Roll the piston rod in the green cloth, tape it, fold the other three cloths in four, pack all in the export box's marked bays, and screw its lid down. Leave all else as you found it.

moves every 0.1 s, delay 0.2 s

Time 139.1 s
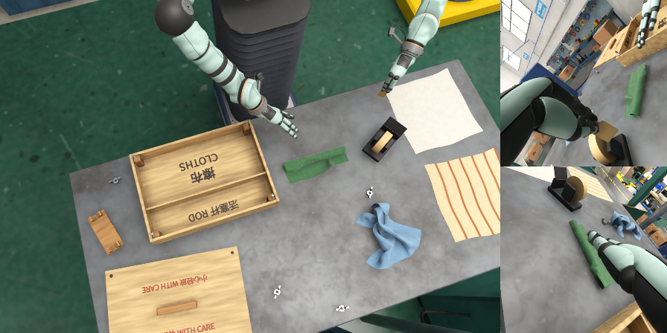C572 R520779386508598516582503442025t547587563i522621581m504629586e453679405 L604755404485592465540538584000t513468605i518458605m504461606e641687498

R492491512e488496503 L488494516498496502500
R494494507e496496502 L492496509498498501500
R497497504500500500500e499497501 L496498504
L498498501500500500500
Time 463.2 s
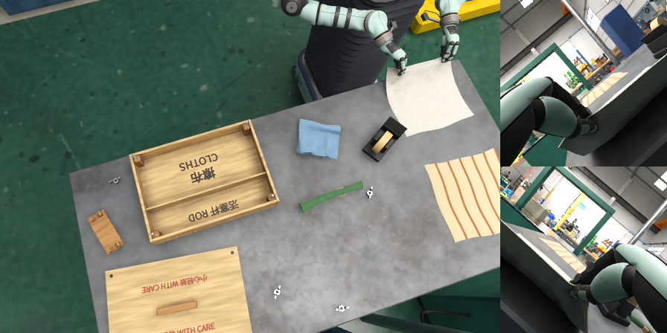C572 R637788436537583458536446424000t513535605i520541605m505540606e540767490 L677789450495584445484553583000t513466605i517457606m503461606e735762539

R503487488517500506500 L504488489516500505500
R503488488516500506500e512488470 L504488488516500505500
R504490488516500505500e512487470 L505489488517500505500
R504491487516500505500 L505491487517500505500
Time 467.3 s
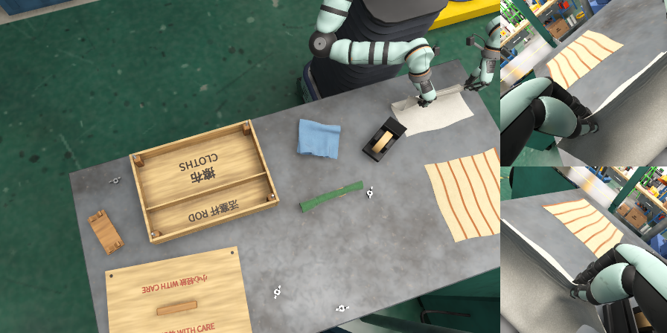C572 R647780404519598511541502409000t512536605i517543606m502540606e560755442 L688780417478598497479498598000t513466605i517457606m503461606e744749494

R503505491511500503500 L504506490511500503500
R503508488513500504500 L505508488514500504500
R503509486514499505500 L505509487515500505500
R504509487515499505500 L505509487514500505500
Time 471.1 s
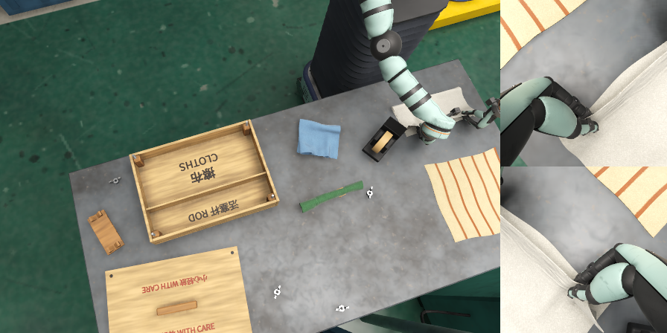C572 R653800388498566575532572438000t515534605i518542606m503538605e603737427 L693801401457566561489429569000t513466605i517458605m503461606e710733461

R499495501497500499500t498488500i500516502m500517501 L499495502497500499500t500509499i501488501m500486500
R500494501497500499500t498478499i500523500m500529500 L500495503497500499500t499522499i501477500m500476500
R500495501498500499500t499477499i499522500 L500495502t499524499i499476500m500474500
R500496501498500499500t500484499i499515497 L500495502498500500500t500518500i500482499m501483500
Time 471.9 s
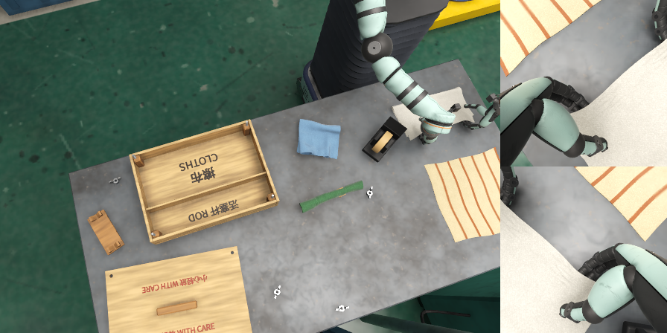C572 R653798387500572570534566433045t513510604i517568605m503568605e596740427 L693798400459572556487434574046t513490605i518432605m504432605e718736465

R500495501497500499500 L500496501
R500496501 L500495501498500500500m500501500
R499497501499500500500
R500497501
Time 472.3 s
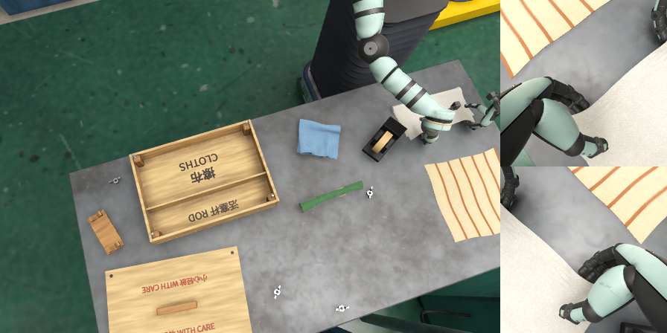C572 R653797386500574568535563431045t513510605i517568605m503568605e594741427 L694797399459574554486437576046t513490605i518432606m504431605e720737466

hold
hold
hold
hold
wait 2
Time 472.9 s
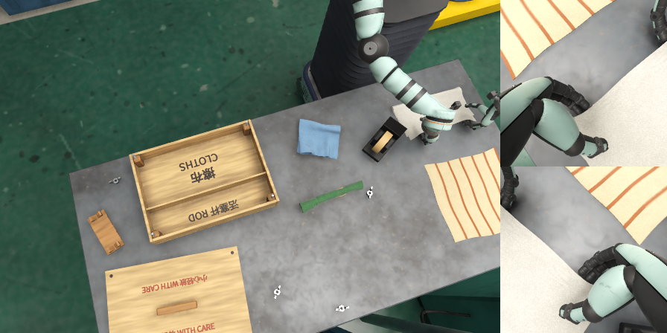C572 R653797386500574567535563431045t513510605i517568605m503568605e594741427 L694797399459574554486437576045t513490605i518432606m504432605e720737466

R500499501 L500498502
hold
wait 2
R500498499496500499500t500495500i500505501m500505501 L500498500496500498500t500505500i500494500m500494500
R500498497493500498500t500493500i500508501m500507501 L501498498493500497500t500507500i500492500m500493500
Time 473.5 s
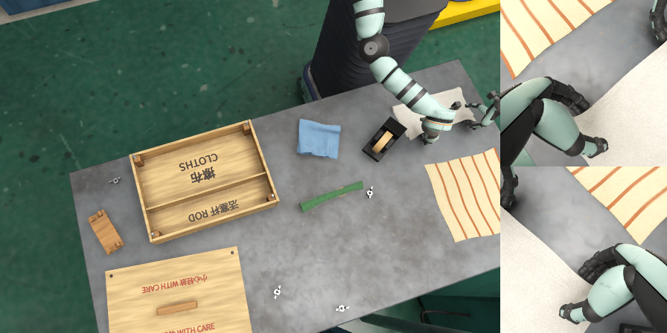C572 R653797386500574567535563431045t513510605i517568605m503568605e595740427 L694797399459574554486437576045t513490605i518432606m504432605e720737466

R501496496489500496500i500507500 L502496496489500497500m500493500
R502492496486500495500 L502492495486500496500
R501484498485500495500 L501484498485500496500
R499478502486500495500 L500478502485501496500
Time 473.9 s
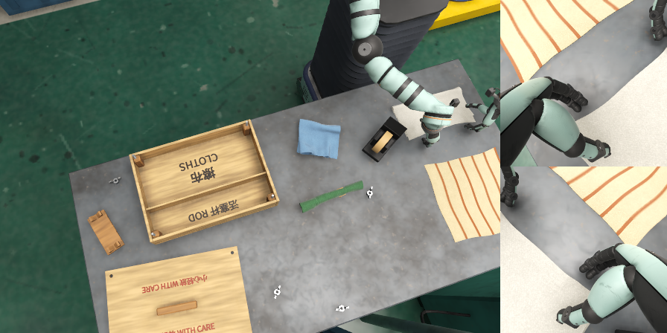C572 R654796383504584555538549422058t513504605i517575606m503575606e588743428 L695796397464584541483451585059t512496605i518424606m504425605e726739471

R498480508488500497500 L499480507488505495500
R497485512490499500500 L498485512491509495500
R496490514493498501500 L498490513494513496500
R495494514496498502500 L499494514496515496500
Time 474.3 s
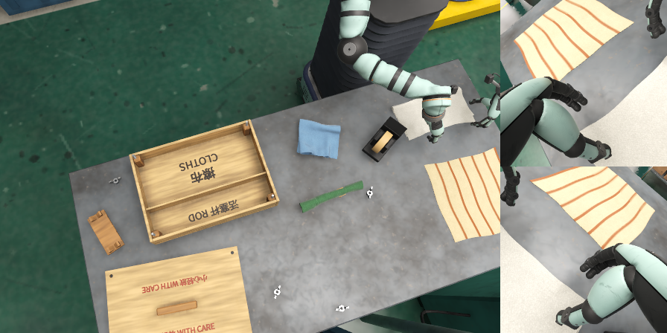C572 R653789385508592538540532414059t513504605i517576605m503575606e578746430 L695789399473592527487469594060t513497605i518424606m504424605e735741477

R495495514497498503500 L499495515497515496500
R495496515497498504500 L499496515498515496500
R495496516497499504500 L499497515499515496500
R495496516497499504500 L499496515498515496500
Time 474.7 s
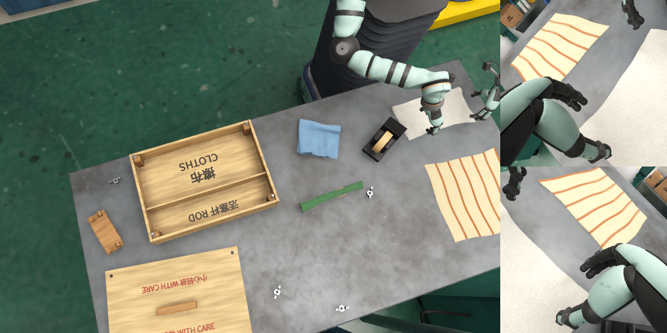C572 R651787392502595531541528413059t513504605i517576605m503575606e574747431 L695787405487595527510474596060t513497605i518424606m504424605e739741480

R495497515497498504500 L499496515498515496500
R495497515498498504500 L499497515498515496500
R495497515498498503500 L499497514498515496500
R495497514497498503500 L499497514498515496500
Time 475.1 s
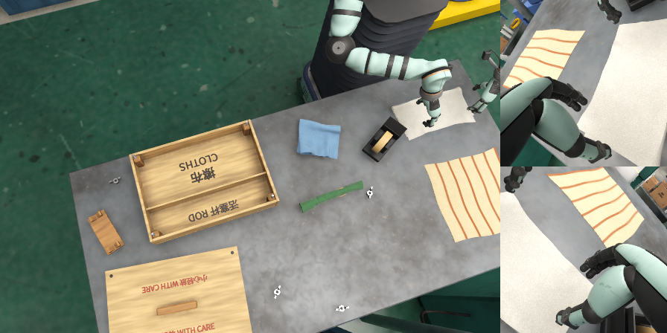C572 R649786397497596527541526413059t513503605i517576605m503575606e571747432 L694786411498597525527476593060t513497605i518424606m504424605e742741483

R495497514497498503500 L499498513499515496500
R496498513498498503500 L500498512499515497500
R497499511498499502500 L501498510498515498500
R497500509498499502500 L501499508498516498500
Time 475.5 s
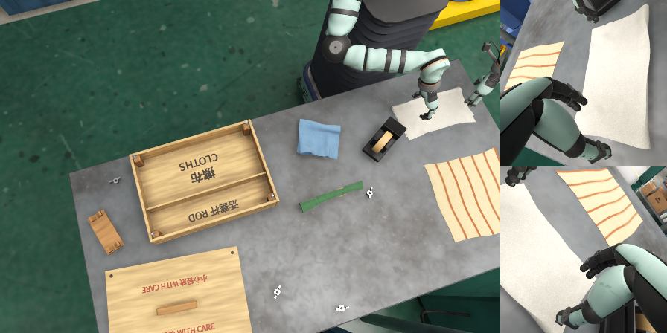C572 R647786403492597523543524413059t513503605i517576605m503575606e569748433 L695786416509597522547476585060t513497605i518424606m504424605e745740486

R497501507 L501500505499516499500
R498501506499499500500 L502501503500515500500
R498501504499499500500 L503502502499515500500
R498502503499499500500 L503502501499516501500
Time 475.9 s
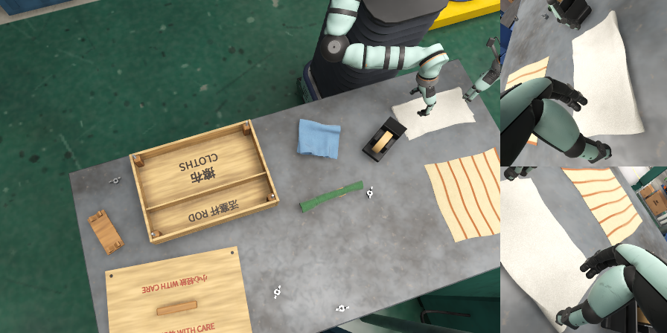C572 R645787406490597520544523413059t513504605i517576605m503575606e567749434 L696787418516597517568477570060t513497605i518424606m504424605e746740487

R499502503 L503502501500516501500
R499502503499499500500 L503502501500516501500
R499502503499499499500 L503502500499516500500
R499502503499499499500 L503502500499515500500
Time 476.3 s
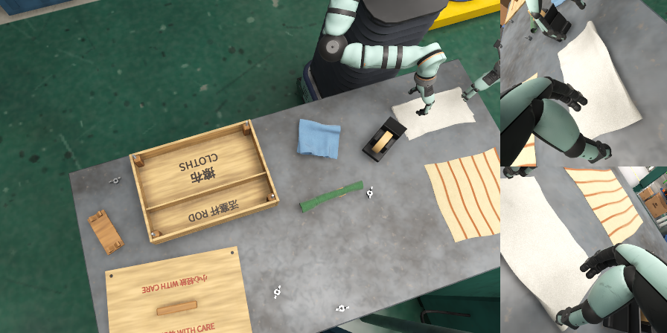C572 R645788407490598519545522413059t513504605i517576605m503575606e566750434 L697788418517598512582479554060t513497605i518424606m504424605e745740487

R499501503 L502501501500511501500
R499500502 L501500501500507501500
hold
hold
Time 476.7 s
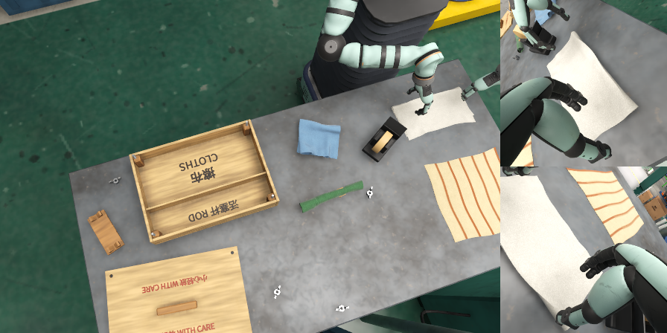C572 R645789407490598518546521414059t513504605i517576605m503575606e565750435 L698789418518598509590480539060t513497605i518424606m504424605e745740486

R500503501 L500503501
R500508500 L499507500
R500512500 L499512499500501499500
R500516500 L499516499
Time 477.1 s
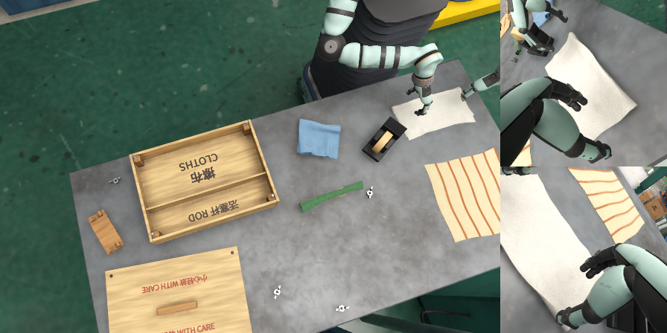C572 R645792407490598518546521414059t513504605i517576605m503575606e566751436 L698792417519598508590480538060t513497605i518424606m504424605e744741486

R500517499 L498518499
R500516499 L499517499
R500512500 L499512499499501500500
R500507500 L499507499
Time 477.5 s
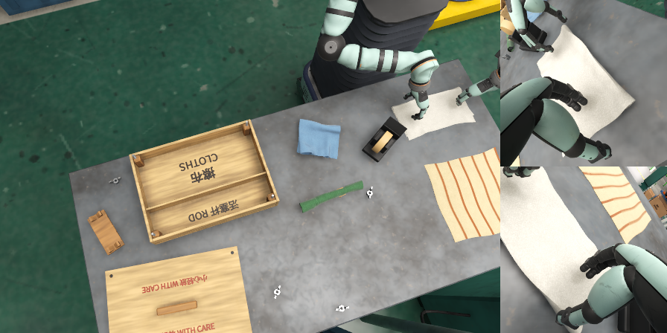C572 R645799406490598518546521414059t513504605i517576605m503575606e566754438 L698799416519598509590479538060t513497605i518424606m504424605e741745485

R500503501
R500500501 L500499501
hold
Rm501501499
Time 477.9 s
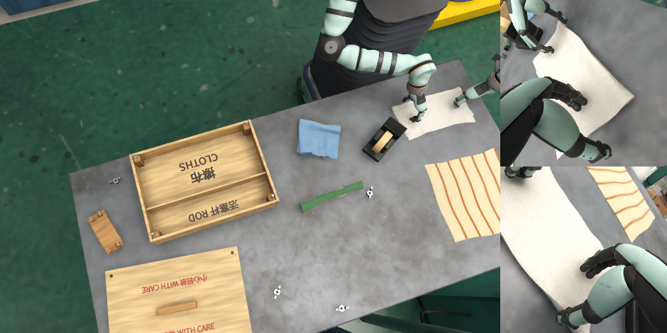C572 R645801406490598518546521414059t513503605i517576605m503575606e566755439 L698801416519598508591479537060t513497605i518424606m504424605e740746485

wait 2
Li500501499
R500499500
L500499500
Li500499500
hold
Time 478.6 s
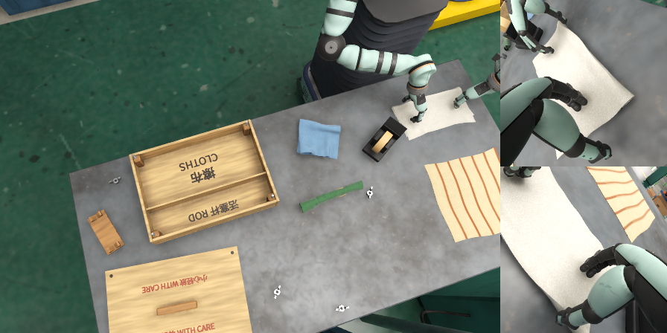C572 R645801406490598518546521414060t513503605i517576605m504576605e567754439 L698801416519598508591479537060t513497605i518425605m504424605e740746485

hold
R501499504i501500500 L501499504500500501500
R503499507 L504500507
R506499510 L507500511500500501500
R508499513m499500501 L508500514499500502500
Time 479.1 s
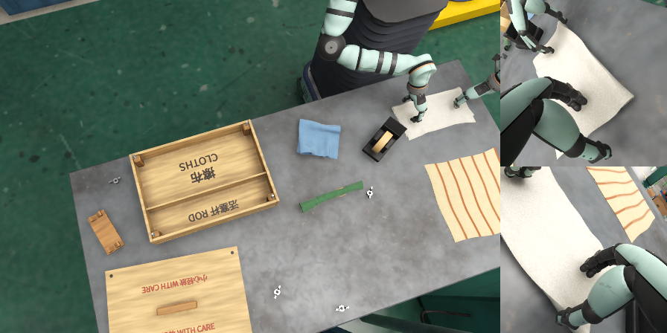C572 R646801407491598518546520414060t513503605i518576605m504576605e567755439 L698801417518598508591480537060t513497605i518424605m504424605e741746487

R509498514 L509500514
R509498514 L510500514500500501500m499500501
R508499514m500499500 L509500514500500502500
R508499514 L509500514499500502500
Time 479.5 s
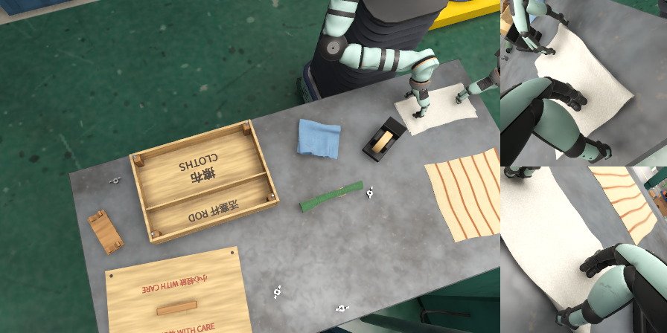C572 R649801412490598518546520414060t513503605i518576605m503576605e570757440 L702802422516598506591483537060t513497605i518424605m504424605e745747493

R508499514i499500500 L509501514499500503500m500501500
R508499513 L509501514499500505500
R508499513 L510502514498500506500m501501500
R508499513 L510502514497500508500
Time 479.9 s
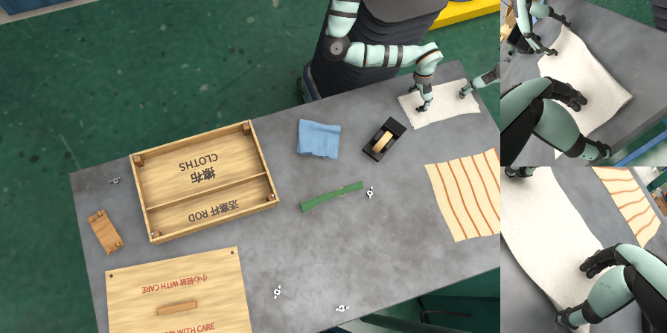C572 R653801418490598518546520414059t513503605i518576605m503575605e573759442 L706802428511599505592488537060t513497605i518424605m503424605e749748500

R508499514 L509503515496500509500
R508499514m501500500 L510503514496500510500
R508499513 L510503514496500511500
R508499513 L510503514496500511500
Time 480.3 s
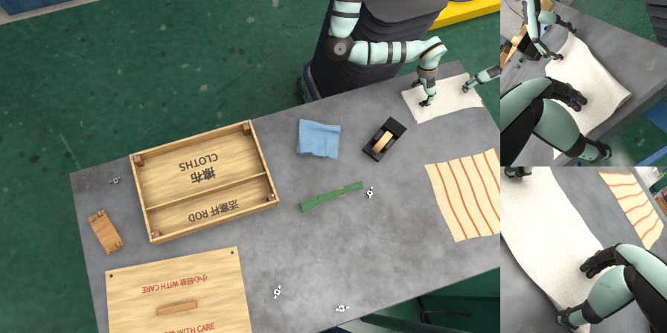C572 R656801423490598518546520414059t513503605i517576605m503575605e576761443 L709803433499600499593501538060t513497605i518424605m503424605e752750510

R508499513 L509503514496500511500
R507499513 L508503513496500510500
R505499510i501500500m500501500 L506502510497500508500
R503499506 L504501506498500505500
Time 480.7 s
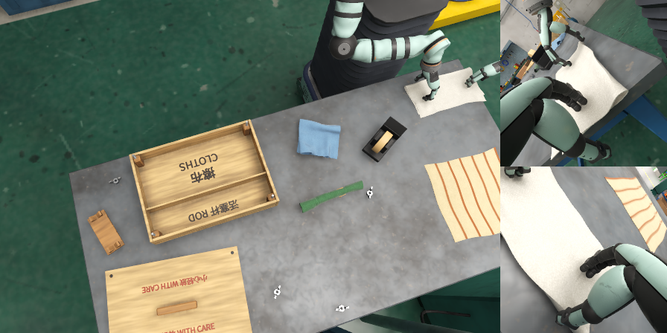C572 R660801429490598518546520414059t513503605i517576605m504575605e579763445 L713805439482598493591519537060t513497605i518424605m503424605e752753520

L501500503
R499499501
hold
Ri499500500m499500500 L499499501500500500500
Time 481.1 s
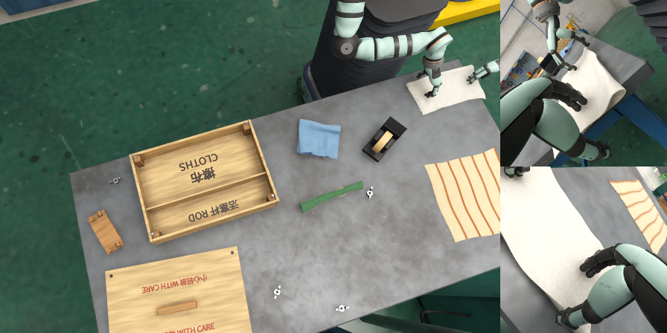C572 R662801431490598518546520414060t513503605i518576605m504576605e581763446 L715806441476596490589526536060t513497605i518424605m503424605e751754522

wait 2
L499499500
hold
R498499500 Lm500502500
hold
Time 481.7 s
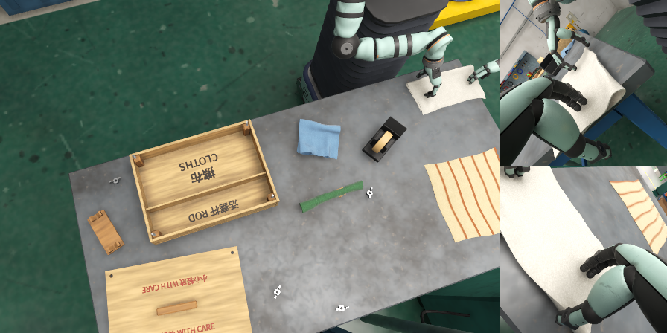C572 R662801431490598518546521414060t513503605i517576605m503576605e581763446 L715806441475596490589527536060t513497605i518424605m504424605e751754522

hold
Ri501500500
Rm501500500
R499495501 L499499501500500501500m500501499
R499489501 L499499501499500503500
R498481500500499500500e501495494 L499498501497500505500
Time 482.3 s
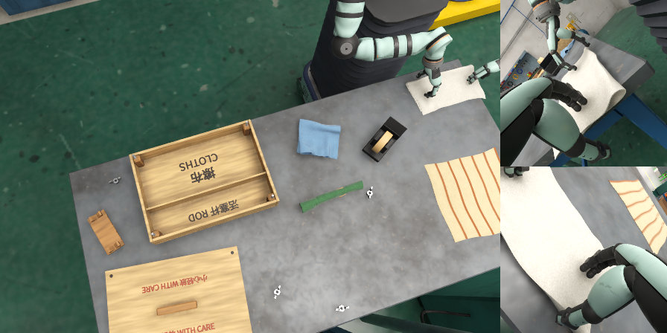C572 R661801431490598518546521414060t513503605i518576605m503576605e580763446 L715806441475596490589527536060t513497605i518424605m504425605e751754522

R496474499e500493491 L499498501496500508500
R491473497499498499500i499500500 L499499500496500511500m500499501
R485477495498496499500 L498500500495500514500
R480481493498494499500 L497501500494500515500
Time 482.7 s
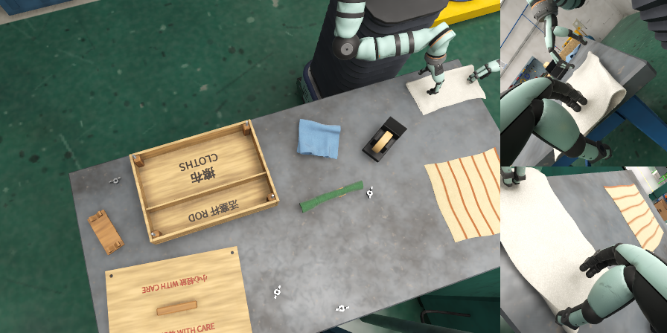C572 R660793431490598518547520414060t513503605i518576605m504576605e579761443 L715805441466593486586537535060t513497605i518424605m504426604e749757523

R478484491498493499500 L496503500494500514500
R478486491498493499500 L496503500494500514500
R478486491498494498500 L496503499494500514500
R477486491498494498500 L497503499494500514500e481512489
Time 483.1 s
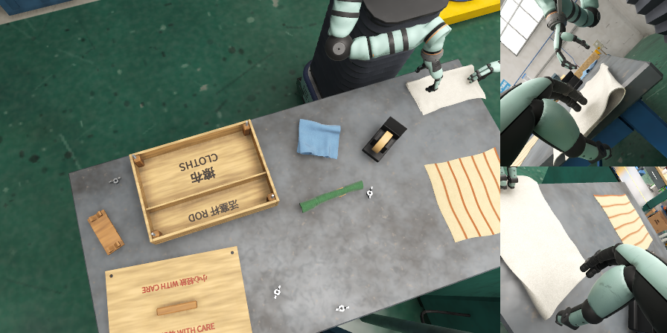C572 R652785427491599514555516418060t513503605i517576605m504576605e570757440 L713807441446581478575558531060t513497605i518424605m504424605e743762522

R477486491498493499500 L497503500494499514500
R476485490498492499500 L496504500495500514500e479510484
R474485489498492498500 L497503500495500513500e480507480
R473486489498491498500 L497502500496500510500
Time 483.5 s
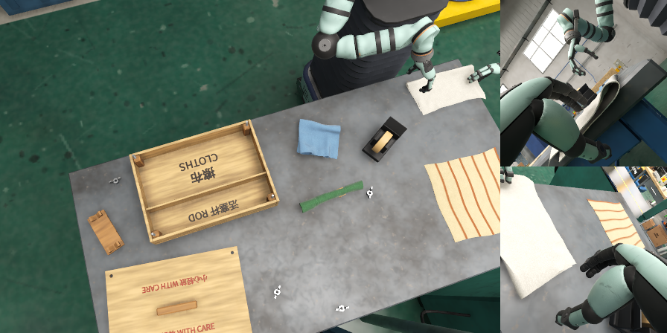C572 R642779422492599509564512424060t513503605i517576605m504576605e557752440 L712808440430565471560576525060t513497605i518424605m504424605e735767516

R473487490498489498500 L497501500497500506500e490501486
R472488490497488497500 L498501500499500503500
R472488489497488497500
R472489489498487497500 L500498501
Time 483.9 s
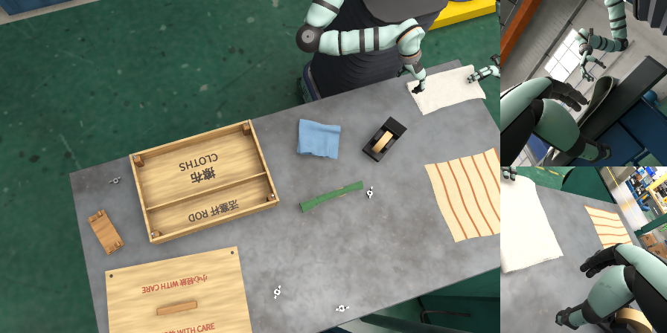C572 R631774417495600505575508435060t513503605i517576605m504576605e543745443 L710809439422553467549585520060t513497605i518424605m504424605e730768510

R472489489498487497500e474486514 L500498501500500500500
R477491491498489497500
R484494494498492498500
R491496497
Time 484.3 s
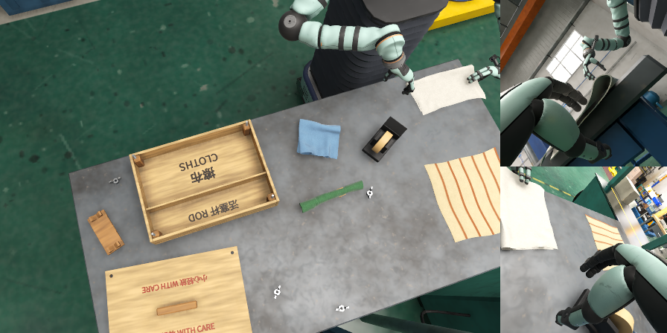C572 R619769411499600501587501450060t513503605i517576605m504576605e531739449 L710809439421553468549585520060t513497605i518424605m504424605e730768510

R497498499500499500500
R500498500
hold
hold
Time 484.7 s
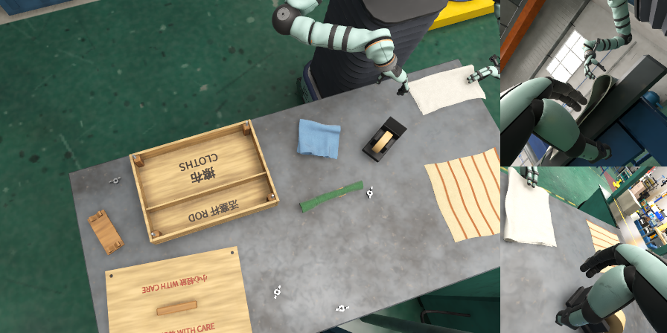C572 R616768410501600500589499455060t513503605i517576605m504576605e529738450 L710809439421553468549585520060t513497605i518424605m504424605e730768510

hold
hold
R500499502
hold
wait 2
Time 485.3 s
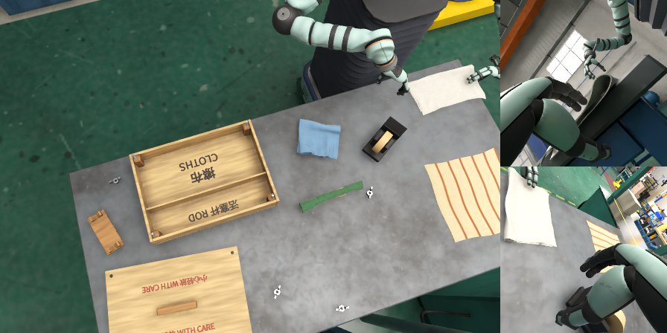C572 R616768410501600500589500455060t513503605i517576605m504576605e529738450 L710809439421553468549585520060t513497605i518424605m504424605e730768510

L501497501t500496500i500507501m500505500
L501496501e498501499
L501496501t500496500i500506500m500505500e496501500
L501496501500500499500t500496500i500504500m500505500e497501500
L502496501t500496500i500504500m500505500e498501501
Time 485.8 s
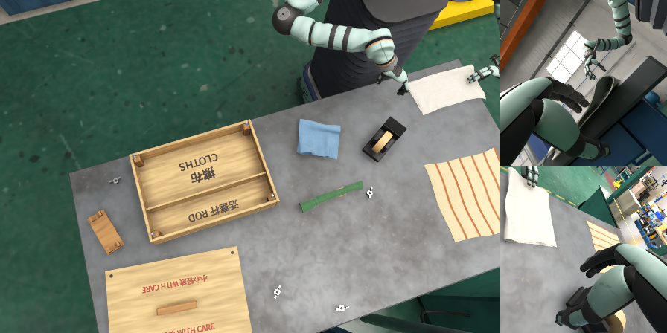C572 R616768410501600500589500455060t513503605i517576605m504576605e529737450 L711808439421553468549585520051t513494605i518430606m504429605e729768511

L502496501t500496500i500505500m500505500e498502501
L502496502t500496500i500505500m500505500e498502500
L502495501500500499500t500496500i500505500m500505500e498501500
L501495501t500496500i500505500m500505500e498501500
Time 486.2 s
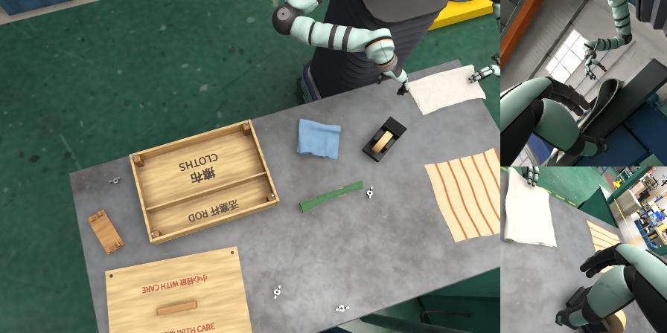C572 R616768410501600500589500455060t513503605i517576605m504576605e529738450 L712807439422554468550584520042t513490605i518435605m504435605e729769511

L501496501t500496500i500506500m500505500e498501500
L501496501t500496500i500506500m500505500e498501499
L502496501t500495500i500506500m500505500e498501499
L502496501501500499500t500495500i500506500m500505500
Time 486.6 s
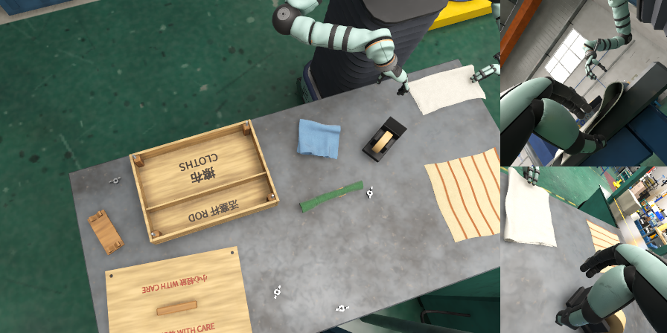C572 R616768410501600500589500455060t513503605i517576605m504576605e529738450 L712806439423554468550584521031t513485605i518442606m504441605e728770512

L501495501t500495500i500506500m500506500
L501495501t500495500i500506500m500506500
L502496501t500495500i500506500m500506500
Lt500495500i500506500m500506500
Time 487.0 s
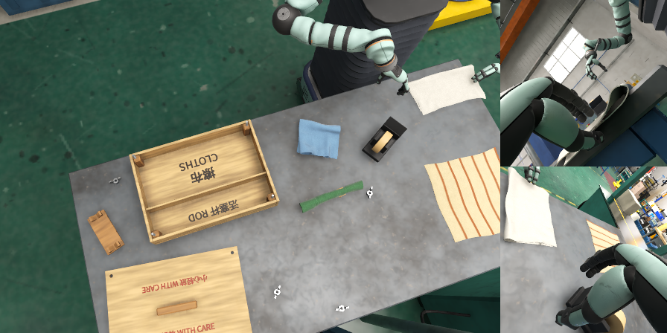C572 R616768410501600500589500455060t513503605i517576605m504576605e529738450 L713804439423555468551583521019t513480605i518449606m504447606e728770513

Lt500495500i500506500m500506500
Lt500494500i500507500m500506500
Lt500494500i500507499m500506500
Lt500494500i500507498m500506500
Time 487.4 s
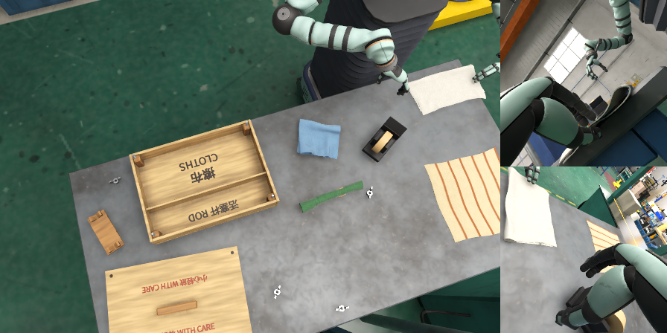C572 R616768410501600500589500455060t513503605i517576605m504576605e529738450 L713804439423555468551583521007t513474605i518455606m504454606e728770513

Lt500494499m500506499
Lt500493499m500505499
Lt500494499m500503499
Lt501487496i498508497m500504497
Lt501481493i498512495m500507496
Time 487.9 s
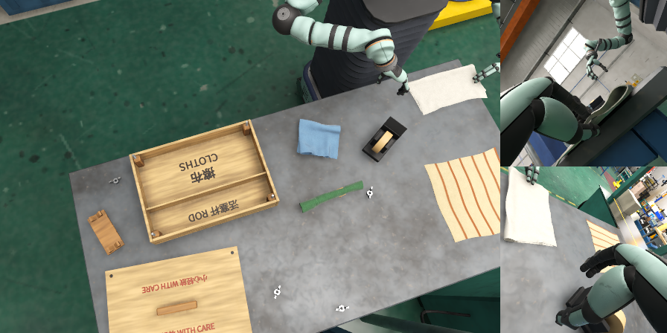C572 R616768410501600500589500455060t513503605i517576605m504576605e529738450 L713804439423555468551583521001t513472606i518458605m503459606e728770513

Lt502479492i498514494m501508496
hold
hold
hold
hold
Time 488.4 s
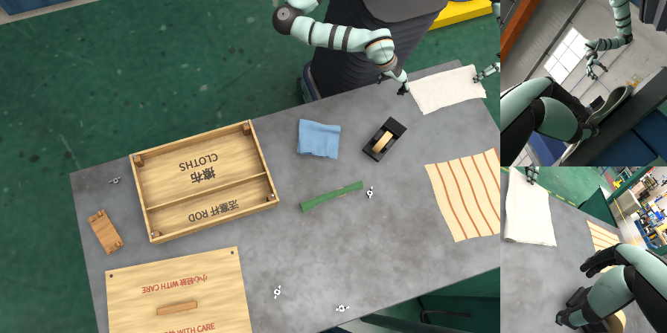C572 R616768410501600500589500455060t513503605i517576605m504576605e529738450 L713804439423555468551583521000t513471605i517459605m505459606e728770513

L499494501501501496500
L498487500502501492500
L496480500503500489500
L494475499504500487500
L491474498504500486500
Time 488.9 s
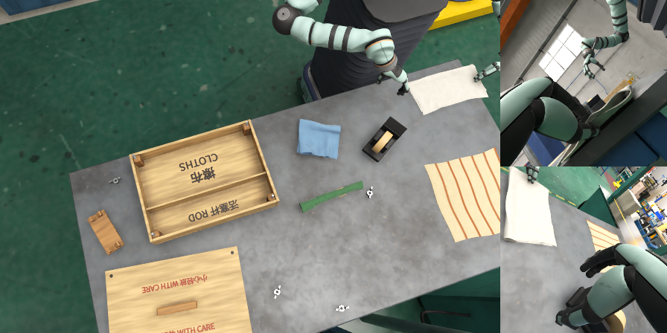C572 R616768410501600500589500455060t513503605i517576605m504576605e529738450 L713800439429564471560576524000t512471605i517459605m505459606e729771517

L488475498504500486500
L486476497505500486500
L484477496505500486500
L482479495504500485500
